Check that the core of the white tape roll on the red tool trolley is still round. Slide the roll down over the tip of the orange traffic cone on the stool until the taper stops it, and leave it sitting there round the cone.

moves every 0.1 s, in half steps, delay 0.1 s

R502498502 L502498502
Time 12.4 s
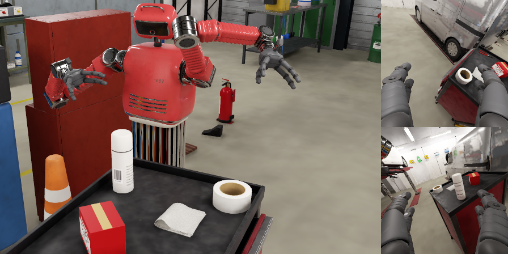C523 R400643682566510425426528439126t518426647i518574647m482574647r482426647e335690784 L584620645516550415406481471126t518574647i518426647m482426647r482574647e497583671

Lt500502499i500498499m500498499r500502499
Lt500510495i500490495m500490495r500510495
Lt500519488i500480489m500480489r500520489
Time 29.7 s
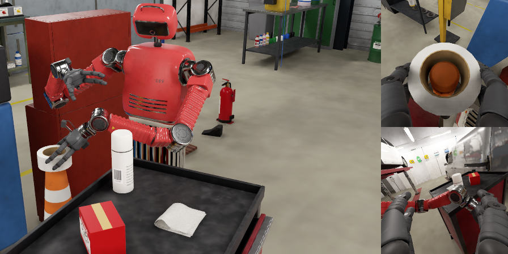C523 R399643682565510425426528439126t518426647i518574647m482574647r482426647e335690784 L373704643426567498497500600125t518571647i518430647m482431647r482570647e493689665

Li500500501m500500501r500501501
Lt500504500i500497500m500497500r500503500
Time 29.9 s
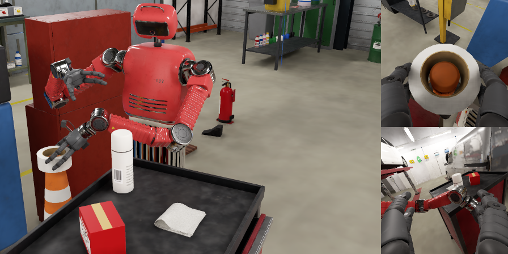C523 R399643682565510425426528439126t518426647i518574647m482574647r482426647e335690784 L373704643426567498497500600126t518571647i518430647m482430647r482571647e492689665

Lt500508497i500491497m500492497r500507497
Lt500508496i500491496m500491496r500508496
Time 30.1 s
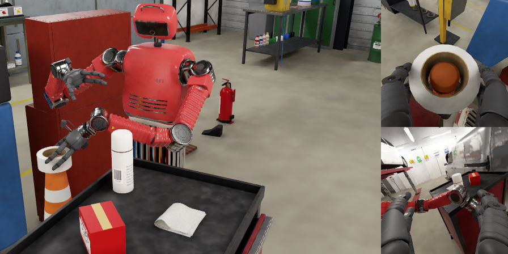C523 R399643682565510425426528439126t518426647i518574647m482574647r482426647e335690784 L373703643426567498497500600126t518575646i518427646m482428647r482574647e492689665

hold
Lm500496498
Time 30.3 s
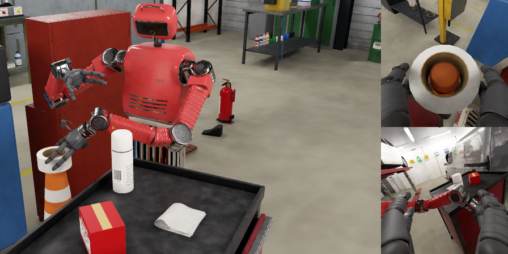C523 R399643682565510425426528439126t518426647i518574647m482574647r482426647e335690784 L373703643426567498497500600126t518580643i518421644m482422644r482579644e492689665

Lm500498499
hold
hold
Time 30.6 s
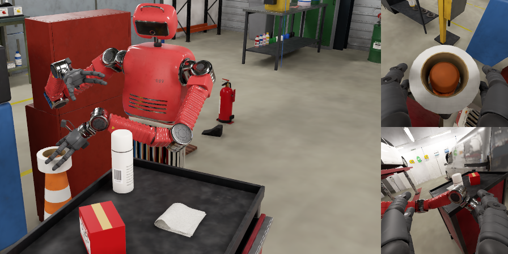C523 R399643682565510425426528439126t518426647i518574647m482574647r482426647e335690784 L373704643426567498497500600126t518581643i518420643m482421643r482580643e492689665

L508490502
L522470503
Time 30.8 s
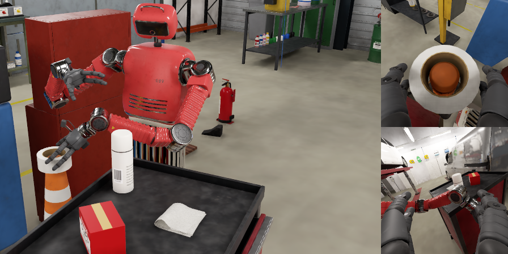C523 R399643682565510425426528439126t518426647i518574647m482574647r482426647e335690784 L374703643426567498497500600126t518581643i518420643m482421643r482580643e493689665

L539448501
L557432501
